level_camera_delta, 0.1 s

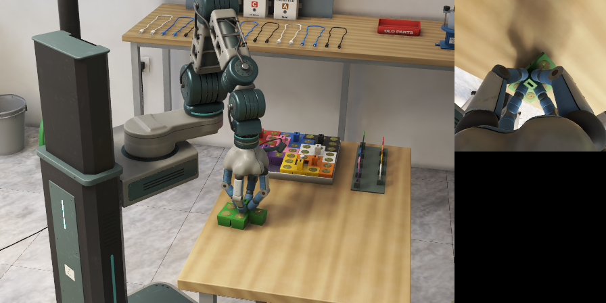R 51 892 1572, 0 100 0, -36 0 -93, 20, tips 0 -18 158, 16 0 159, 0 20 159, -17 0 158. Base. Camera 1740, 0 43 90, 100 -1 0

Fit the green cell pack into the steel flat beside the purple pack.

R500501500500500500483t500512495i486500492m500483492r513500492 B500500500
